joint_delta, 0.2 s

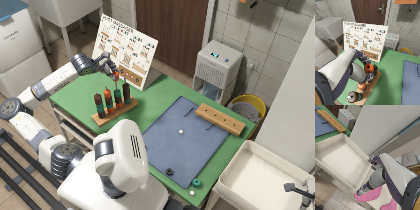R joints -33 69 76 117 86 -97 7, 354 -518 272, 0 0 -100, 100 0 0, 96, tips 15 -12 123, 21 106 124, 4 106 125, -13 107 122, -28 104 102. L joints 66 78 -46 113 69 -71 77, 559 368 263, 27 -42 -87, -84 -54 1, 28, tips 15 -24 124, 24 -67 125, 6 -69 125, -10 -43 56, -22 -42 51. Torso joints 672. Base. Camera -203 -269 1186, 57 31 -76, 48 -88 0

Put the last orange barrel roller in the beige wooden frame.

L485514497497494524497485t500490498i499504499m500504499r500500500l500500500 B500500500
